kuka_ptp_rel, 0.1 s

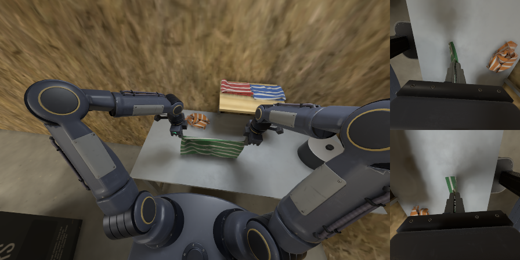R joints -20 24 -20 108 -13 47 -80, 442 -201 222, 6 5 -100, -100 0 -6, 2. L joints 15 31 36 108 -43 57 -46, 441 144 222, 6 -5 -100, 100 1 6, 2. Torso joints 584. Base. Head 8 52. Camera 47 11 791, 61 9 -79, 14 -99 0

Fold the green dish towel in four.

R: PTP_REL {A1 -0.05, A2 -0.20, A3 -0.24, A4 2.15, A5 -0.57, A6 -2.02, A7 0.51}
R: GRIP(2.0)
L: PTP_REL {A1 0.13, A2 -0.27, A3 -0.46, A4 2.15, A5 -0.84, A6 -1.90, A7 1.14}
L: GRIP(0.2)
